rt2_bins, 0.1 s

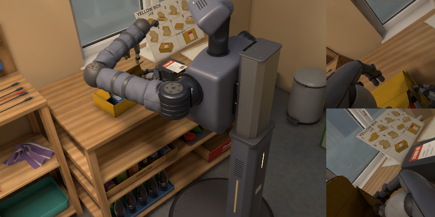R 552 -80 110, 94 28 -19, 28 -96 0, 0, tips 13 38 124, 24 51 126, 6 53 125, -10 43 56, -22 42 51. L 546 -32 224, 1 0 -100, -100 3 -1, 51, tips 15 -14 124, 24 -80 125, 6 -79 125, -10 -40 66, -21 -39 60. Base. Camera -571 940 1064, 55 -57 -62, -75 -66 -6

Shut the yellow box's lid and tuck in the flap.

0 128 128 128 128 128 128 255 128 128 128 128 128 128 128 128 128 128 128 128 128 128 128 124 128 123 128 125 127 121 128 128 128 128 128 128 128 128 128 128 128 128 128 128 128 128 128 128
